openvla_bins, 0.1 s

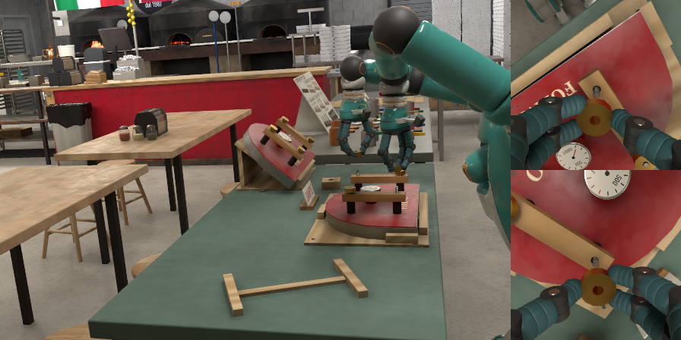R 292 -56 1735, 8 97 23, -93 16 -32, 19, tips 0 -18 145, 12 18 146, -12 17 147. L 358 -14 1529, 8 97 23, -79 20 -58, 19, tips 0 20 145, 12 -16 146, -12 -17 146. Base. Camera 522, -8 -97 -22

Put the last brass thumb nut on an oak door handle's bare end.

130 135 130 128 127 129 8 128 128 128 128 128 128 128 128 128 129 135 130 129 128 128 9 128 128 128 128 128 128 128 128 128 128 128 128
